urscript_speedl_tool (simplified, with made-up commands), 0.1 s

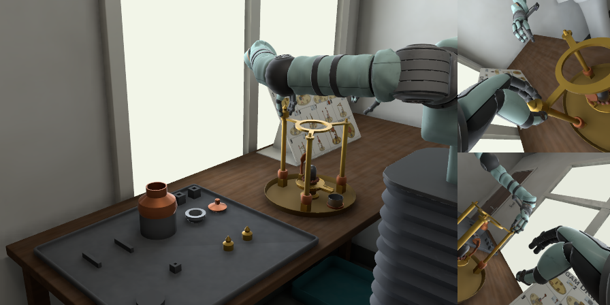R 424 457 1605, -67 71 -20, -72 -69 -7, 44, tips 12 11 105, 20 68 106, 6 67 105. L 170 450 1505, -1 100 -1, -75 -1 -66, 19, tips 13 -23 104, 20 -55 105, 5 -56 104. Base. Camera 698, 0 36 93, 100 0 0

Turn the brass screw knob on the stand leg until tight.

right: speedl(in_tool([-0.002, -0.002, -0.001, 0.00, 0.00, 0.00]), a=5)
right: rq_move(116)
right: set_thumb([0.000, 0.000, 0.000])
right: set_index([0.000, 0.000, 0.000])
right: set_middle([0.000, 0.000, 0.000])
left: speedl(in_tool([-0.009, -0.004, 0.000, 0.03, -0.07, 0.43]), a=5)
left: rq_move(192)
left: set_thumb([0.000, 0.021, 0.000])
left: set_index([-0.001, -0.021, 0.000])
left: set_middle([0.000, -0.020, 0.000])
set_base([0.000, 0.000, 0.00])
